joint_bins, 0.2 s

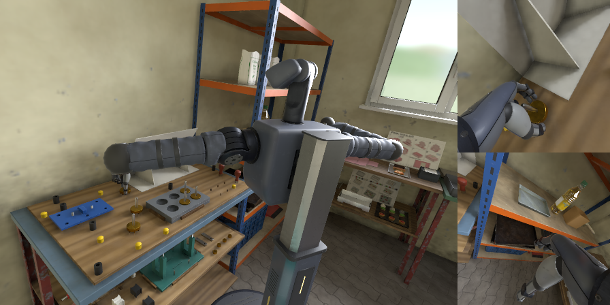R joints 101 107 -93 129 -100 63 -158, 391 -430 230, 0 0 -100, 100 5 0, 96, tips 15 -12 123, 21 106 124, 4 106 125, -13 107 122, -28 104 102. L joints 38 82 -60 88 77 -32 11, 509 527 38, 0 0 -100, -100 -1 0, 55, tips 15 -13 125, 24 -82 125, 7 -82 125, -10 -40 66, -22 -39 59. Torso joints 714. Base. Camera -585 569 632, 84 -44 -33, -42 -90 12

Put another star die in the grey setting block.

128 128 128 128 128 128 128 255 128 128 128 128 128 128 128 128 128 128 128 128 128 128 128 128 128 128 128 128 129 128 127 128 126 128 128 131 128 128 131 128 128 127 128 128 128 128 128 128 128 128
